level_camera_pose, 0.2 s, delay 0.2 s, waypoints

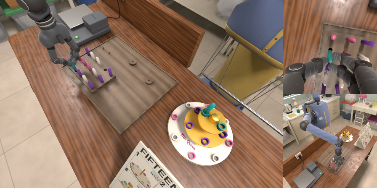R -331 484 462, 0 100 0, 64 0 77, 3, tips 0 -15 177, 15 14 179, -15 7 176. Camera 594, 0 86 50, 100 0 0
R417621365500600500564500577003t500500500i500500500m500500500

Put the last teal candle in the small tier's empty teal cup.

R427602360501600500565499576000t500505498i500493497
